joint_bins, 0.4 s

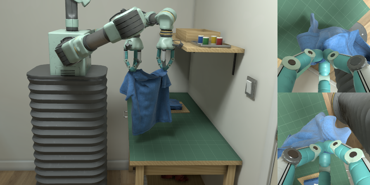R joints 119 41 -90 130 -98 111 103, 337 -158 415, 1 0 -100, -65 76 0, 0, tips 0 -5 147, 6 2 148, -8 6 146. L joints 113 -8 -95 63 -104 114 -76, 496 -119 416, 1 0 -100, -32 -95 -1, 2, tips 0 7 147, 6 -6 148, -11 -5 146. Torso joints 449. Base. Camera 275 -1467 672, 7 96 -28, 100 -6 3

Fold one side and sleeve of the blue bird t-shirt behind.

123 125 125 126 123 125 129 66 128 128 128 128 128 128 128 128 128 124 129 126 126 127 125 126 58 128 128 128 128 128 128 128 128 128 128 128 128 128
